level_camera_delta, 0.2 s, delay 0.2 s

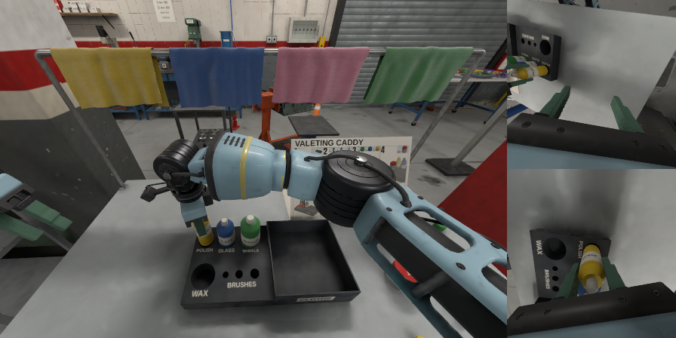R -144 402 271, 1 100 0, -39 1 92, 40. L -426 312 199, 36 93 3, -93 36 -5, 75. Base. Camera 1335, 0 62 79, 100 0 0

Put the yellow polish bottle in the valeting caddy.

R499520500500500500494 B500500500
